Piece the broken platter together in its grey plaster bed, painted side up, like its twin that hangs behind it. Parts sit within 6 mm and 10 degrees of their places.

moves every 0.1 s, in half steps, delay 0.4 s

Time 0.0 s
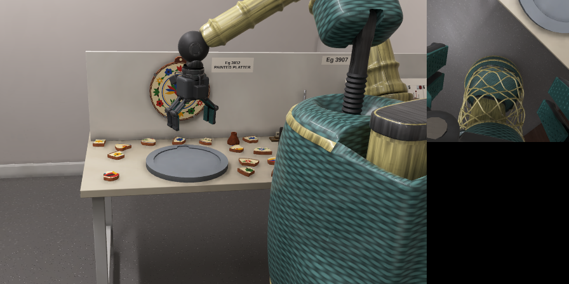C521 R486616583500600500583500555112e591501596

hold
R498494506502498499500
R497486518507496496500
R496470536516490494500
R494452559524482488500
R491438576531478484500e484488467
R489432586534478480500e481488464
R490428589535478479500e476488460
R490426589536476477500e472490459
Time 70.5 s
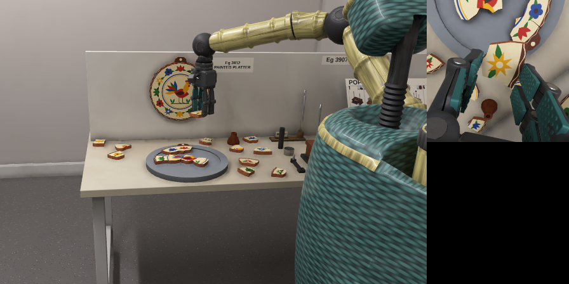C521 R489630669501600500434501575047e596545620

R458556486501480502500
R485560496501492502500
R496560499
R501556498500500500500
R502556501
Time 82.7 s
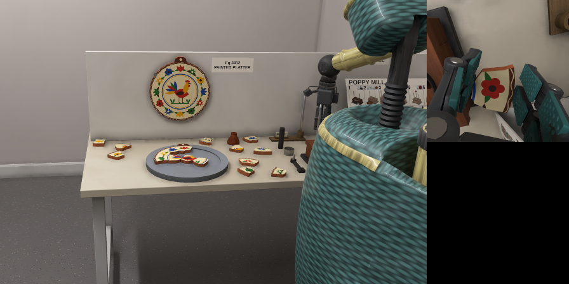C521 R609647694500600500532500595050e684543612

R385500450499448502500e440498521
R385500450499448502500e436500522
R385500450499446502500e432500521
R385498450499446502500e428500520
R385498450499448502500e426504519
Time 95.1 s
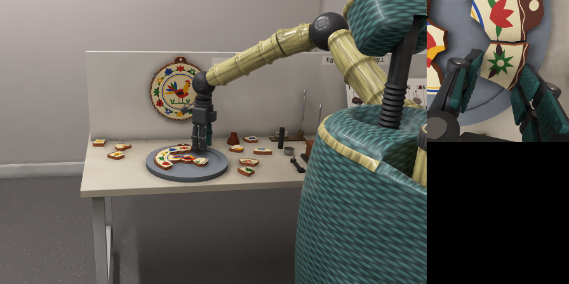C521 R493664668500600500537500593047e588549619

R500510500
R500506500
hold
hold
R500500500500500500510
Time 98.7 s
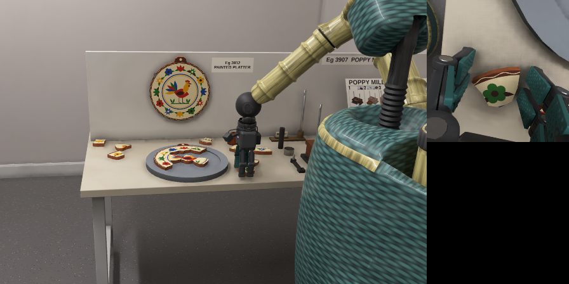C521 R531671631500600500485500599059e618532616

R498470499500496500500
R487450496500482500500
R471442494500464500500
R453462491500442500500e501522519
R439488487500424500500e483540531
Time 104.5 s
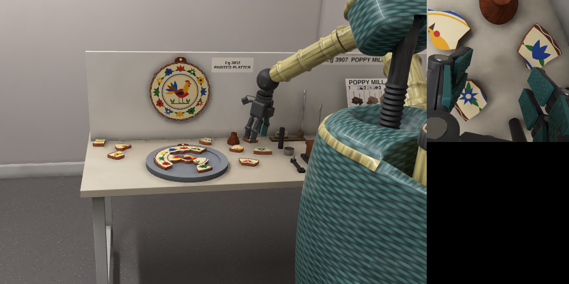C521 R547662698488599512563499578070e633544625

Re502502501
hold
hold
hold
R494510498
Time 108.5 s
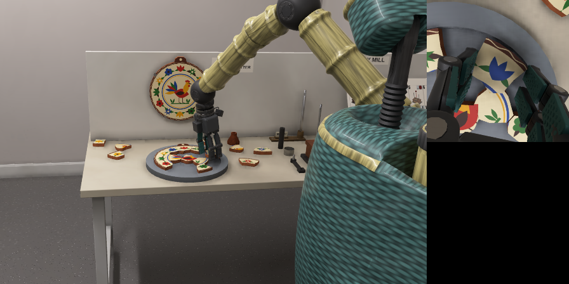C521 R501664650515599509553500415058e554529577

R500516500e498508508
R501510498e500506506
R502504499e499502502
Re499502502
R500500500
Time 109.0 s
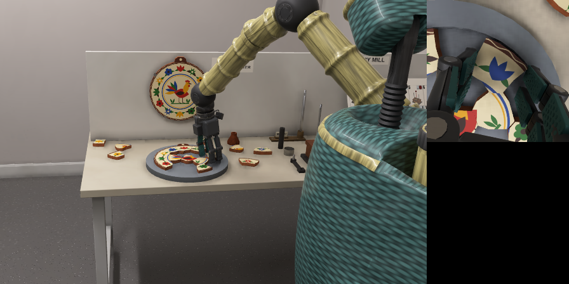C521 R501667650515599509553500415058e554530578

hold
R500500500500500500510
R500500500500500500507
hold
hold
R500496500
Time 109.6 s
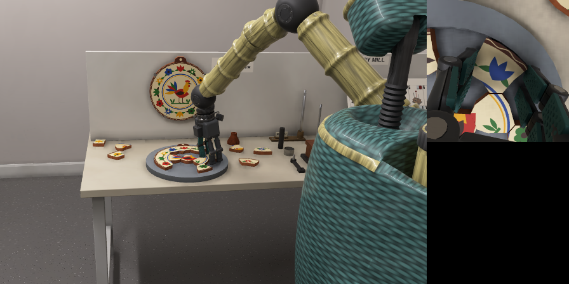C521 R502668650515599509553500415058e554531578

R500484500
R502468501498492499500
R508452508494468498500
R515444521490444497497
R519454528488426497500e578480555
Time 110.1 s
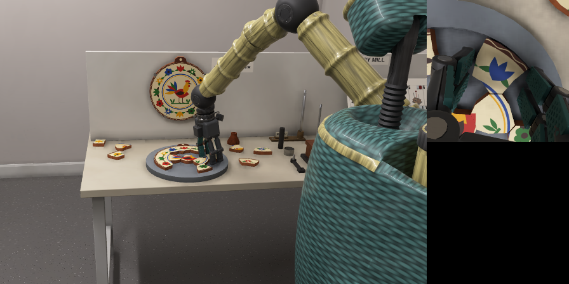C521 R502668650515599509553500415065e554531578

R521474529486416498500
R522490531486414498500
R521496531488414499500
R521498529490414499500
R521498529490414499500e574522564
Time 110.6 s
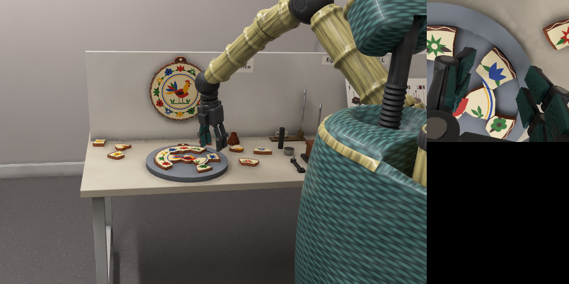C521 R504656654513599508581494442062e566525585

R523500529490414499500e573530566
R522502531490414499500e569532559
R521500531492414500500e566534554
R521500529494414500500e565536551
R523498529494412500500
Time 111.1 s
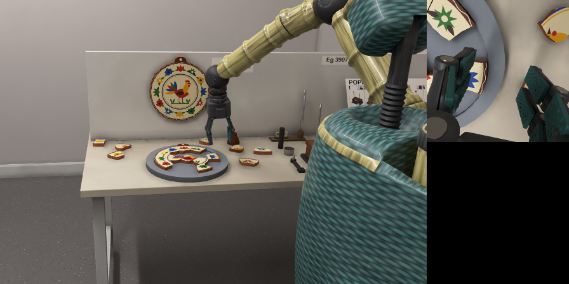C521 R510654662509599506597490522062e587528603

R521500529494412500500
R521502529493412502500
R521502531493412502500e557546541
R522506531495414503500e553548540
R521516529497414503500e546548536
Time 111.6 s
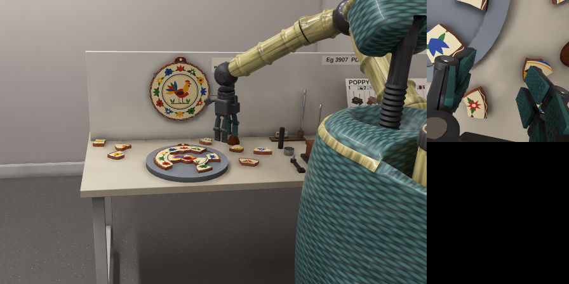C521 R516655671505600504548494588062e605538618

R520532526497418503500e537552533
R518544524498428501500e527554530
R510544515499454502500
R503536505499480502500
R501518498
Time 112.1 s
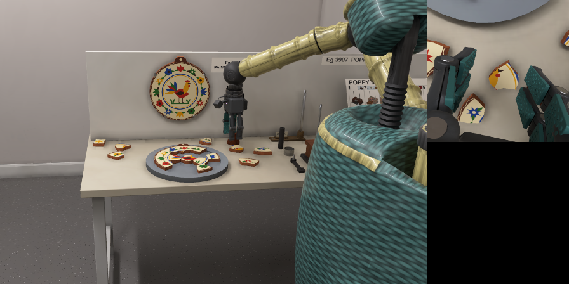C521 R522656679501600501466500594062e620550629

hold
R500500500
hold
hold
hold
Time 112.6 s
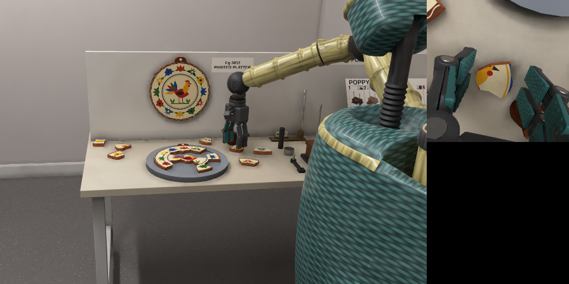C521 R525666683500600499434500575062e624559634

R497508497
R495518496
R497520497
R498516499500498500500
hold
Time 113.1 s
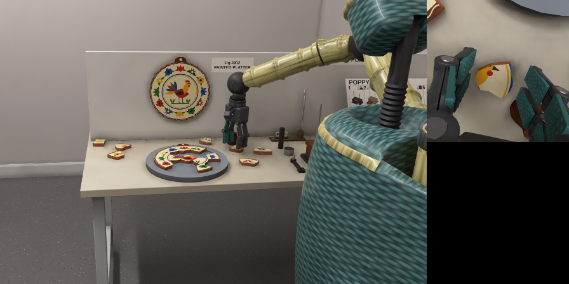C521 R525666683500600500434500575062e624559634

R500502500500500500483
hold
R501498498
hold
R498496499
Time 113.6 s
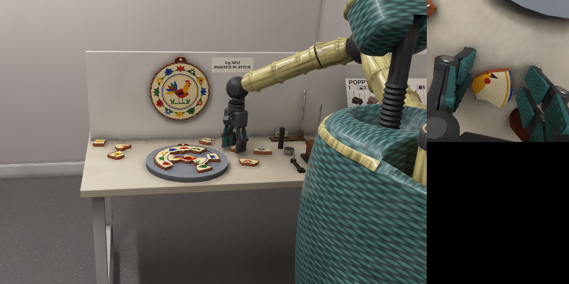C521 R524671683500600500434500575062e622561634

R498482499500500500493
R497466497500504500504
R487452488500524500500
R471450477501548498500e479462480
R455466469501570498500e457462476
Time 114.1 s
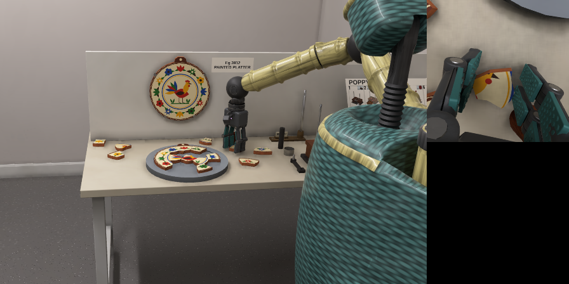C521 R524670682500600499434500575051e622561634

R448488463500584500500e441464473
R446498462500588500500e436466470
R447498460500590500500e432468467
R447500460500592500500e429468464
R447498460500590500500e428468461
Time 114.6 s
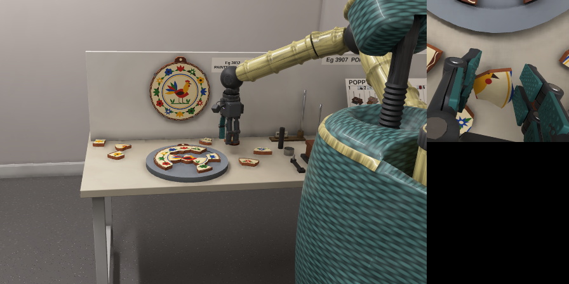C521 R517660677500600500471500596051e617553630

R445498460500590500500e427472457
R447500460500590500500e425476454
R448500463500586500500e428478453
R453500466500578500500e433482457
R467510476500556500500e450494470
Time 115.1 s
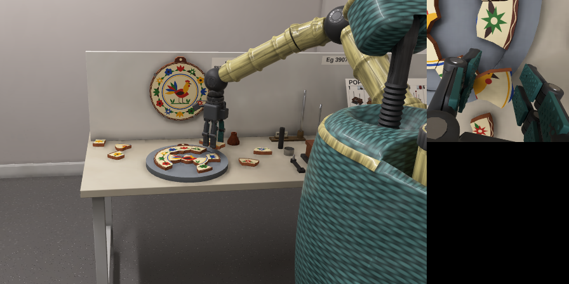C521 R502660666500600500554500584051e598544620

R481516486500532500500
R493512494500514500500
hold
hold
hold
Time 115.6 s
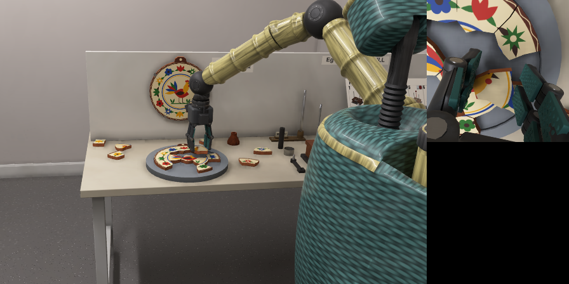C521 R490662658500600500595500531051e580539608

R500504500500502500500
R500506500
R498510499
R498512499
R500510500
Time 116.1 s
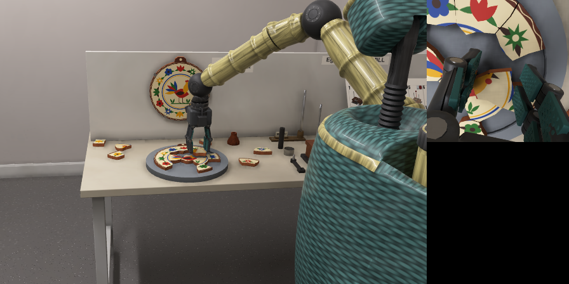C521 R490663657500600500596500528051e578539608

R501506498
R501502498
hold
hold
R500500500500500500510
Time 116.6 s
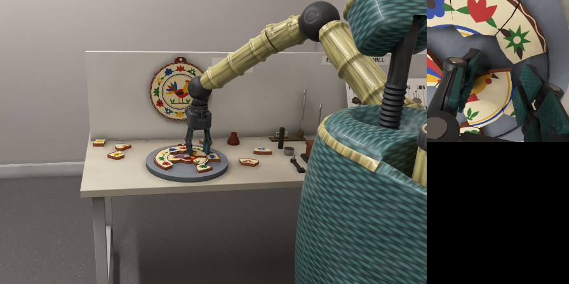C521 R490666657500600500596500527051e577540608

R500500500500500500507
hold
hold
R504490499500498500500
R511476499500492500500
R537472496500470500500
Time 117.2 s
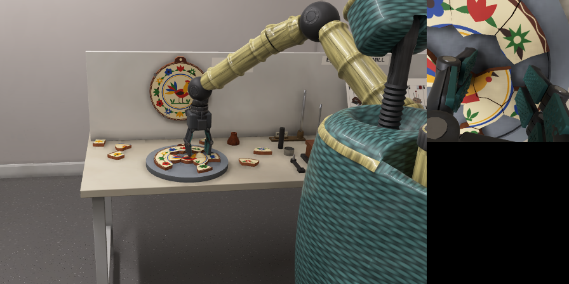C521 R490666657500600500596500527058e577541608

R576484494500440500500
R608496493500418500495e620482539
R621502492498408499500
R619504491498408499500
R613506490500412500500
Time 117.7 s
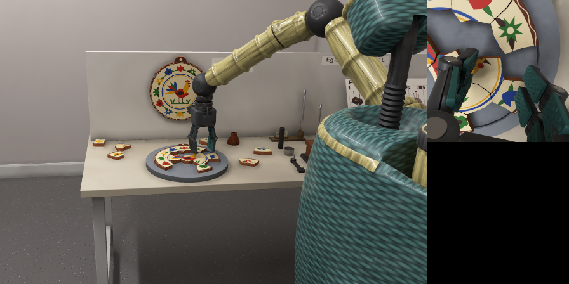C521 R496662657500600501590500543058e582538608

R590512490500428500500e605512527
R555522495499456498500e561518521
R525524499499480498500
hold
hold
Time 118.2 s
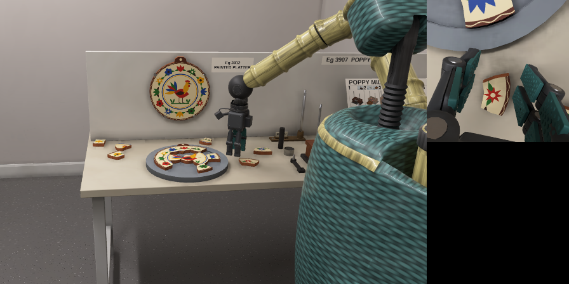C521 R527663655499600501528500596053e616535618

R501498498500500500500
hold
R500504500
R498512499
R498518499
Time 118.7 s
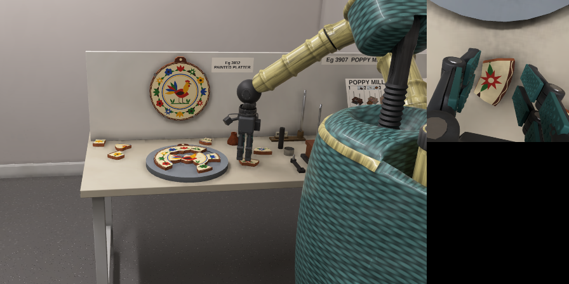C521 R533666654500600500514500599053e624538621

R500518500
R500512500
hold
R498500499500500500483
hold
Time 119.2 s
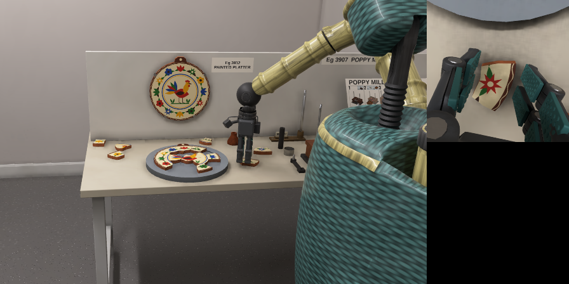C521 R533669654500600500514500599053e623539622

hold
hold
hold
R500500500500500500491
R500490500
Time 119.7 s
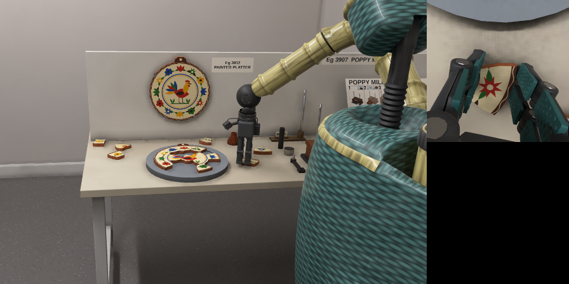C521 R532670654500600500514500599042e623539622

R500474500
R491458495500516500500
R476448489501542498500e479464471
R461458483501566498500e452460464
R451480480500582500500e429460457
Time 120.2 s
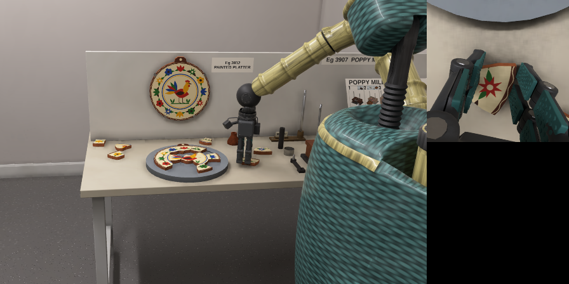C521 R532669654500600500514500599042e623539622

R450496478500590500500e417466456
R450500478500592500500e413472453
R448498479500592500500e413474449
R448498479500592500500e413478447
R450500478500590500500e415484447
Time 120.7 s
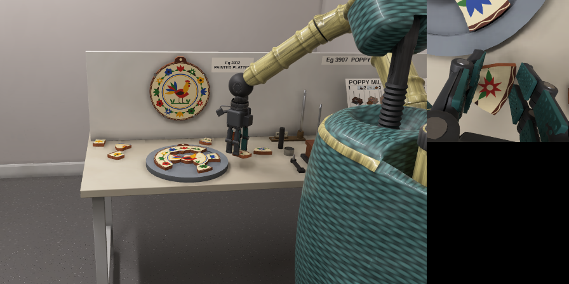C521 R524660650500600500564500577041e614530614

R454502479500584500500e419488447
R461506483500570500500e433496457
R474512489500546500500
R488514497500524500500
R496506499
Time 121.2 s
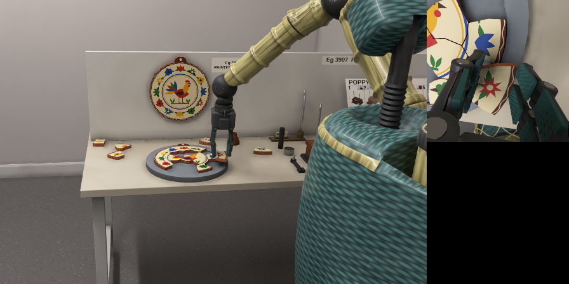C521 R510660645500600500600500499041e590523600

hold
hold
R500500500500500500500
R502502501
R502504501500502500500
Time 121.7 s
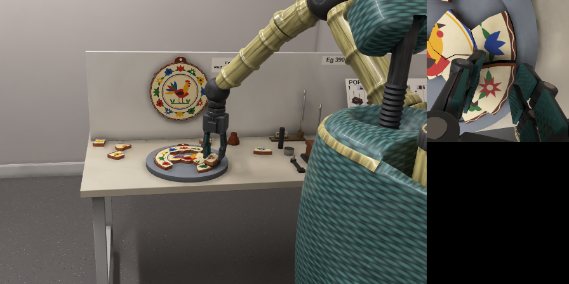C521 R505662643500600500595500469041e578524593

R502508501
R500512500
R500512500
R500508500
R501504498
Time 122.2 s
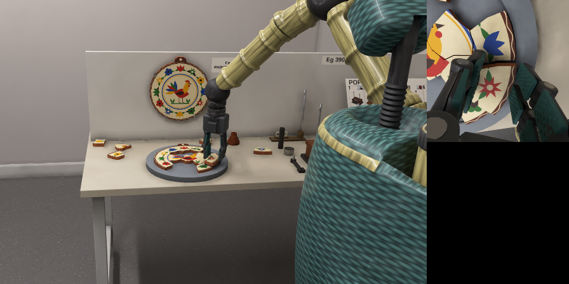C521 R505663643500600500595500468041e578524593

hold
hold
R500500500
hold
hold
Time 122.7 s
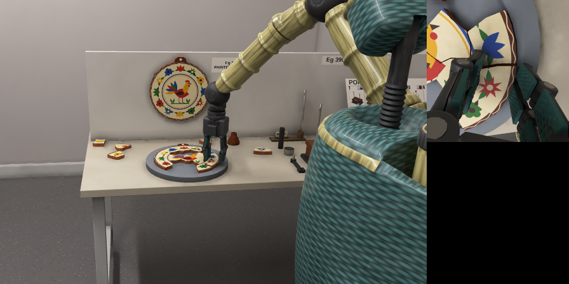C521 R505666643500600500595500468041e577525594

R500500500500500500510
R500500500500500500506
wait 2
R500498500
R500490500
R500478500
R501460498
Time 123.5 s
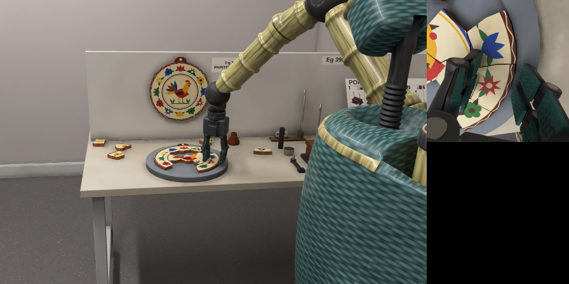C521 R505666643500600500595500468048e577525594

R501448498
R500456500
R500476500
R498490501
hold
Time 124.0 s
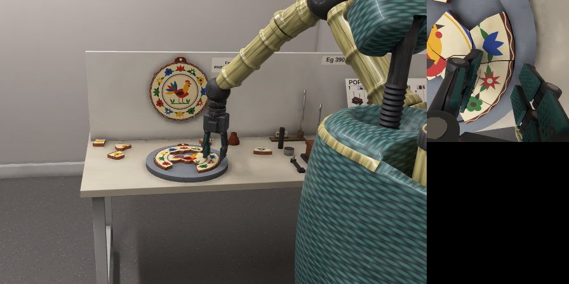C521 R505661643500600500595500468048e579523592

hold
R501500498
hold
hold
B503500504
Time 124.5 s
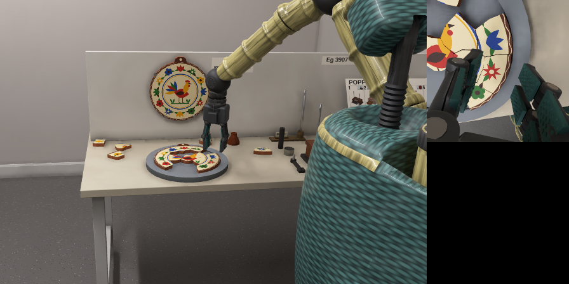C521 R505654643500600500595500468048e581520590

B514500516
B529501533
R493506502 B542502548
R492506500 B549502555
B551503557
B547502554
